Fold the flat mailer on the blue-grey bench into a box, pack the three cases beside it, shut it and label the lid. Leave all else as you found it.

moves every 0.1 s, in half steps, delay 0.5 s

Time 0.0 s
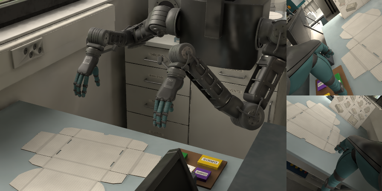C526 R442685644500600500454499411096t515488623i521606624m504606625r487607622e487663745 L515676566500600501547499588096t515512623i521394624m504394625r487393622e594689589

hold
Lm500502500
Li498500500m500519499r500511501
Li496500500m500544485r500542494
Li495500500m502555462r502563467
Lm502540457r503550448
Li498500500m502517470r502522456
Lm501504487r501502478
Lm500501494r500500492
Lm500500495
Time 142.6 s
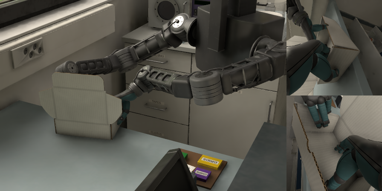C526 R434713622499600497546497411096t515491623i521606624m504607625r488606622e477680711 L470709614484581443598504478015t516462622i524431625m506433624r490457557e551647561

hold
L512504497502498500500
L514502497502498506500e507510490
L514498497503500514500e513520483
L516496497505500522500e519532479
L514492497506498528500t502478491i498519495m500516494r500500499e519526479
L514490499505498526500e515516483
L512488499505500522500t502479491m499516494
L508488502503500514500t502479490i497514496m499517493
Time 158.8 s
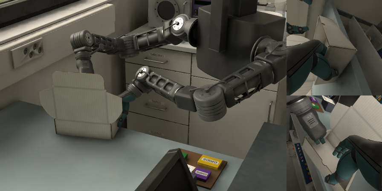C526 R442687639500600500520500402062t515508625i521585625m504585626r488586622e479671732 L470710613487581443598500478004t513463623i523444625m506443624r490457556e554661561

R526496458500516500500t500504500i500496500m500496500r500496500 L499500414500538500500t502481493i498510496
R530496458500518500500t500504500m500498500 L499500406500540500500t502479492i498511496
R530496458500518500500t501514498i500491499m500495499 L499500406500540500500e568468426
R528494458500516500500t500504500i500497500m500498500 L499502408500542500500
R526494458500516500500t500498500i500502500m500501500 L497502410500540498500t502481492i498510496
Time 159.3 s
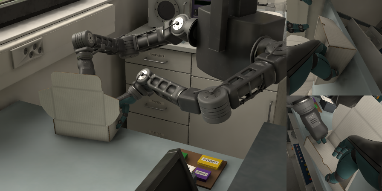C526 R445686636500600500515500401053t515513625i521580625m504581626r488581622e479671731 L469710605479581445593500465004t513463623i523444624m506443624r490457556e560660552

R522498467500514500500m500502500 L498500424500534500500t503479491i498511495m500510495
R517498477500510500500 L497498444500524500500t503476489i498512494m500511494
R509500489500506500500t500498500 L498500470502514500500t503480492i499510496m500509496
hold
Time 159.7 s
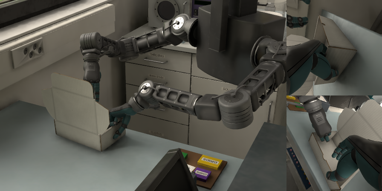C526 R452685625500600500500500400039t516521624i521574625m504576625r488578622e478673727 L468710583462581455576500435004t512463624i523444625m506443624r490457556e574654536

R500500500 L500500500500500500500m499508496
hold
hold
Lt502485495i498507497m499507497
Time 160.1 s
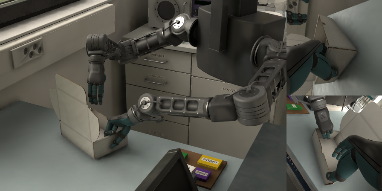C526 R455685621500600500493500400047t515516624i521578625m504578625r488578622e477674723 L467710573455581462565500424004t512463624i523444624m507443624r490457556e580647530

L500498500t500495498i499502499m500502499
Lt500501500i500499500m500499500
L500496500t500503500i501497500m500497500
L500484500t500504500i501495500m500495500
L500468500t501503500i500497500m500497500r500501502
L500452500t501508500i500491501m500492501r500502504
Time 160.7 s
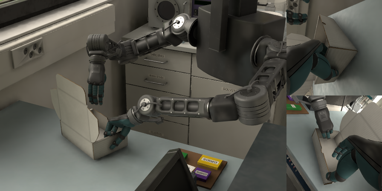C526 R455685621500600500493500400047t515516624i521578625m504578625r488578622e477674723 L467710573456581462566500424005t512463624i523444624m507443624r490457556e580647530

L500440500t502511500i500489501m500490501r500502506e500460496
Re498496502 L506434502m500491501r500502506
L514428503502498498500t501503500i500498500m500497500r500501505
R500498500 L518402503507488490500r500500504
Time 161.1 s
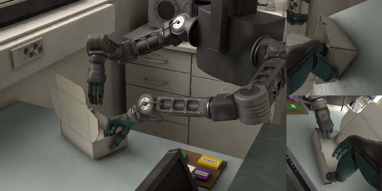C526 R455685621500600500493500400047t515516624i521578625m504578625r488578622e477674723 L467707573456581461566500425012t512467624i524440624m507439624r490457556e581646530

L520378503513476477500i500501500
L520362503516468473500
R502500498500498500500 L520362505516468471500e487422521
R519502483500492500500 L522362507516468471500e484422527
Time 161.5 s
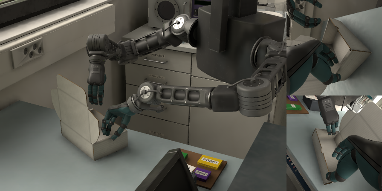C526 R455684621500600500493500400047t515516624i521578625m504578625r488578622e477674723 L468694573456581462566500425033t514477624i524429625m507429625r490460563e582637528

R542502464500482500500 L520362507518466471500e478426535
R563502444500472500500 L519364509518466471500e472430544
R578502431500466500500 L519364513518466469500e469432552
R586502425500464500500 L519364517518464469500e466432562
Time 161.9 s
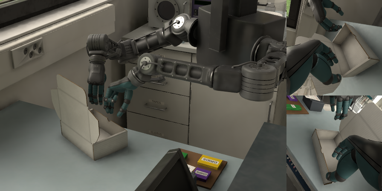C526 R455684621500600500494500400047t515516624i521578625m504578625r488578622e477674723 L473668573476590464578496438031t514476624i524430625m507430625r490459566e581622531

R586502423500464498500 L517370517518466469500e464436570
R586502425500462498500 L513392515515472475500e468448568
R586502425498462500500 L511420511511478481500e475462556
R588504425498464500500 L506458506505488490500
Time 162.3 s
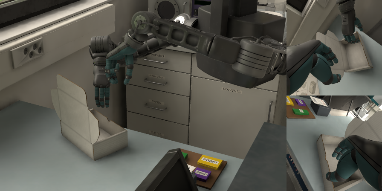C526 R465685612500600500509500400047t515516624i521578625m504578625r488578622e475677712 L479639576504596474589484457031t514476624i524430625m507430625r490459566e576606540

R586502425500464500500
R586502425500462498500
R586502425498462498500
R586502425498464500500
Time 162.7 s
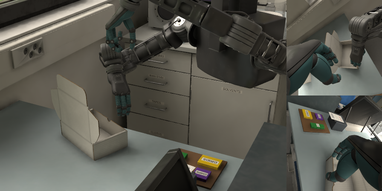C526 R483685596500600501536500407047t515516624i521578625m504578625r488578622e475680693 L483613580528595490592470475031t514476624i524430625m507430625r490459566e569595553

R586502425500464500500
R586504425500464500500
R584510427498464500500
R571536440498470500500
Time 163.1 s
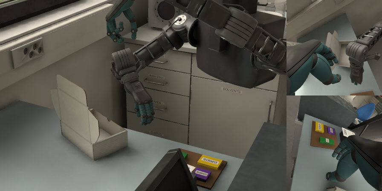C526 R504686577500600500563500423047t515516624i521578625m504578625r488578622e479679673 L484610580532595492592467477031t514476624i524430625m507430625r490459566e568594555

R552564457500478500500
R527574478
R508564494498496498500
R498538502
